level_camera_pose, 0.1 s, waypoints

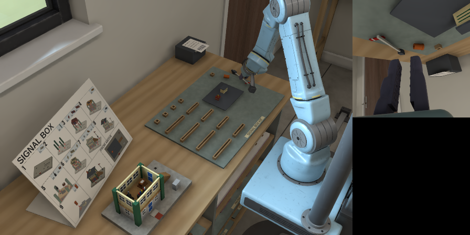R 282 961 1298, -20 85 49, -95 -4 -32, 13. Base. Camera 1062, 0 68 73, 100 0 0
R570740575480585549405496468013 B500500500

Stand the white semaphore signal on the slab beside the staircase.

R578750593472579554408495461013 B500499500
